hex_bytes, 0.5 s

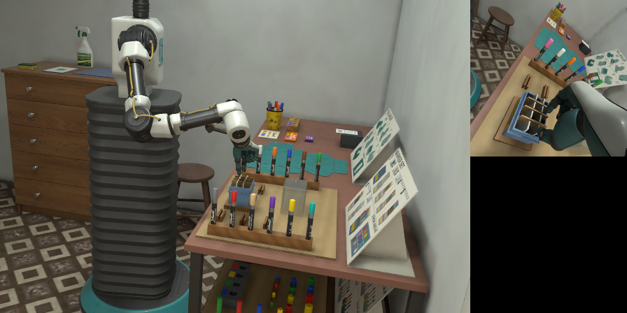R 61 573 1543, 4 100 6, 34 -7 94, 15, tips 15 26 125, 15 69 125, 7 44 71, -9 40 64, -21 40 58. Base. Camera 731, 2 32 95, 100 -7 0

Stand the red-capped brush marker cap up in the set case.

7545306C46CB8E4BABD798008008008008008007F47FF8107F47F9818800800800800800800
